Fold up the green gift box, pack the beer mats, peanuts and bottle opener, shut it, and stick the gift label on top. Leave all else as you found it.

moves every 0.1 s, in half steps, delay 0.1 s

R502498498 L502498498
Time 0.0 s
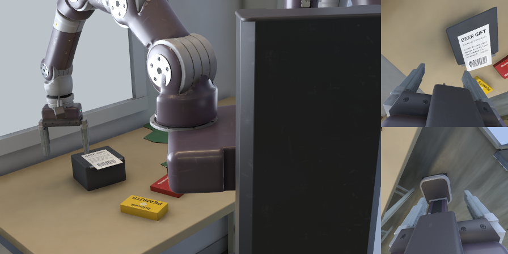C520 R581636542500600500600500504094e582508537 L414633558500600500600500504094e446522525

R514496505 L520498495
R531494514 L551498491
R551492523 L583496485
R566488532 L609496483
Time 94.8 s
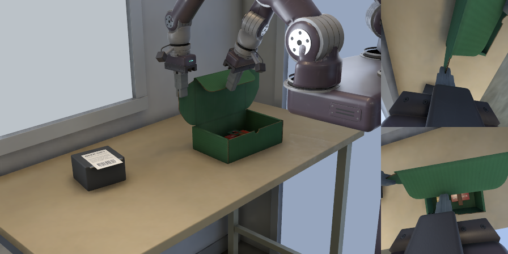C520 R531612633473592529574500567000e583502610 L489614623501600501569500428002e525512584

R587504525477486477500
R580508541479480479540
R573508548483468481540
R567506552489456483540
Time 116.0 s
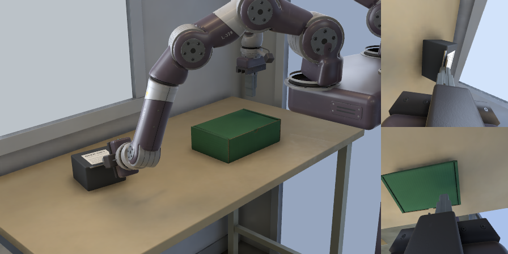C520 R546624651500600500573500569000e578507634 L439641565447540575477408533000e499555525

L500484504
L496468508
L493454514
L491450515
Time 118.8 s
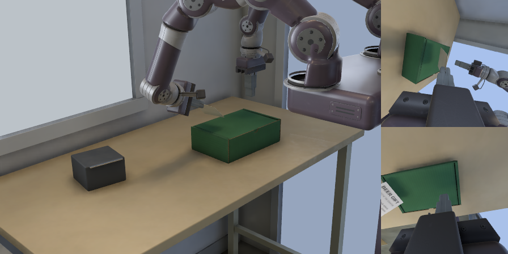C520 R546624651500600500573500569000e578506633 L507618616556543571526409534000e506532561

L578514563502516500500
L569520558500508500500
L551528545
L534532530
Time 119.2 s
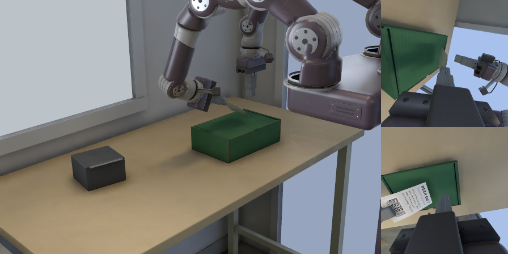C520 R546624651500600500573500569000e578506633 L524621630566543562531409529000e512535575

L517532513
L504530502
L494532494
R502500498 L489532487
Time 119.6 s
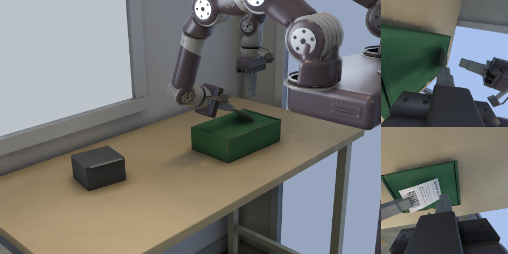C520 R546624651500600500573500569000e578506633 L529629634566542562531409529000e514541579

R498510492 L489532485
R493524484 L491530489
R485538477 L494526494
R479546475 L496522494
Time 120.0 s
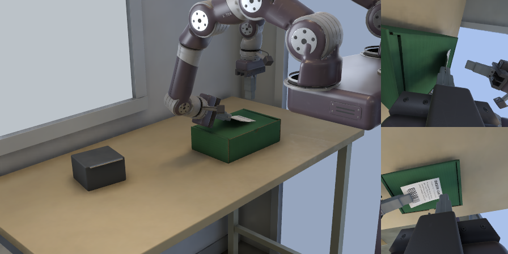C520 R545627649500600500573500569000e577508633 L526636632566542562531409529000e511549578

R479542477 L500514496
R483532483
R493516490 L502498498
R500504496
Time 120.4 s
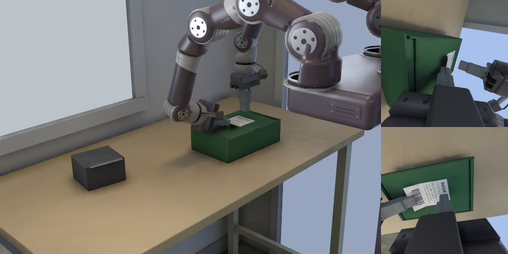C520 R540636645500600500573500569000e571516631 L525639631566542562531409529000e511552578

hold
hold
hold
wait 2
L502500498
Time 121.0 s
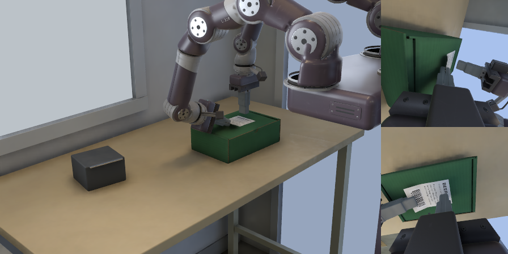C520 R540637644500600500573500569000e570517631 L525639631566542562531409529000e511552577

hold
hold
hold
R502514500
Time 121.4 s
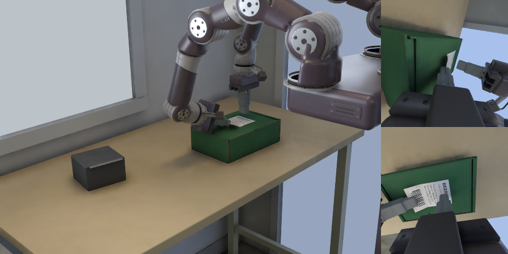C520 R540637644500600500573500569000e570517631 L525640631566542562531409529000e511552577

R502530500
R502530500
R502520500
R502512498
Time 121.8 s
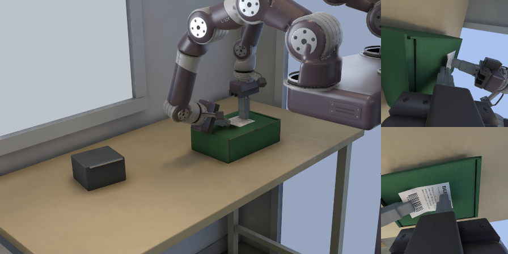C520 R540642644500600500573500569000e569521632 L525640631566542562531409529000e511552577

R502508498 L502496498500500500514
R502508500500498500500 L502494498
L500492498
R502506500500500500500 L494496494
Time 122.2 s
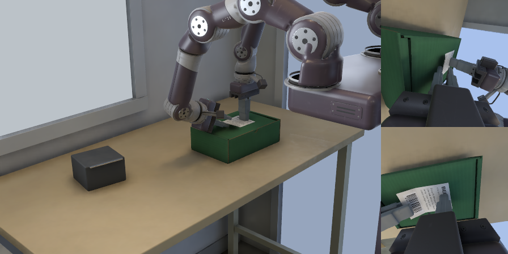C520 R540643644500600500572500569000e568522632 L526638631566542563531409529014e511551578

L489494487
L475486474
L460478460
L443468444
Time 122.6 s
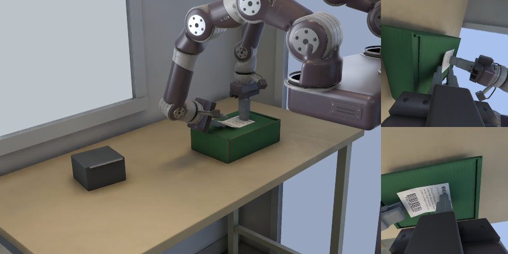C520 R540643644500600500572500569000e568522632 L521636627566542562531409529014e509550575

L434458434
L430454430500500500500
L430454432500500500536
L439460442
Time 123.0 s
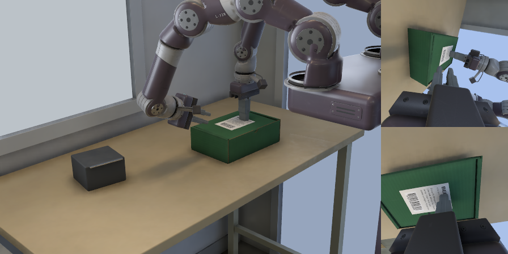C520 R540643644500600501572500569000e568522632 L507628613565542563530409529014e502545564

L455468455
L477482477
hold
L502498500
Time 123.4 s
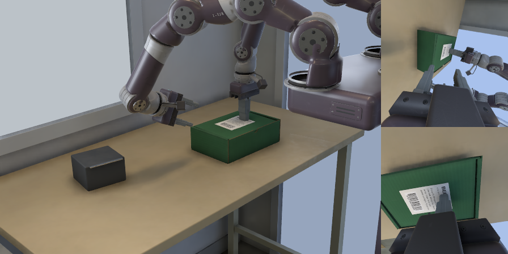C520 R540643644500600501572500569000e568522632 L498623605565542563531409529050e499542556

hold
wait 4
L502498504
hold
hold
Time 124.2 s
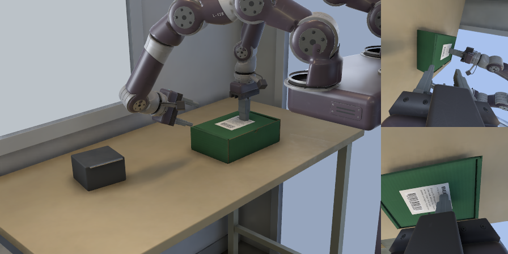C520 R540643644500600501572500569000e568522632 L498623605566542563530409529050e499542556

hold
R498488498
R494474492
R475476474
R462492458
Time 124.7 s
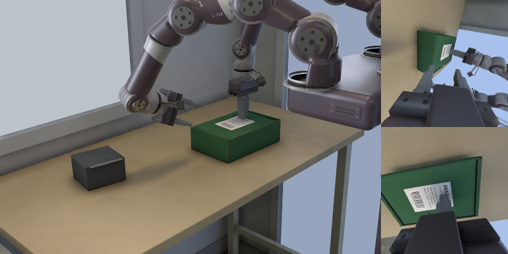C520 R539640643500600500572500569000e569520631 L498623605566542563530409529050e499542557

R472510468
R489520487
R500520498
R502512500
